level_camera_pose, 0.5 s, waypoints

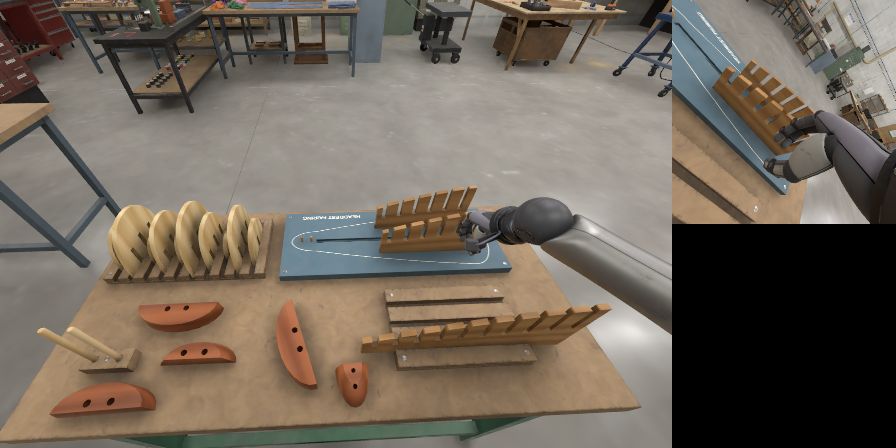R 288 457 378, 3 100 3, -3 -3 100, 24, tips 13 21 104, 20 57 106, 5 58 105, -8 34 55. Base. Camera 650, 0 72 69, 100 0 0
R572614344503600503497497600024t500500500i500500500m500500500r500500500 B500500500

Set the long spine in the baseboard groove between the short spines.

R580618308500600500496500600024i500500499
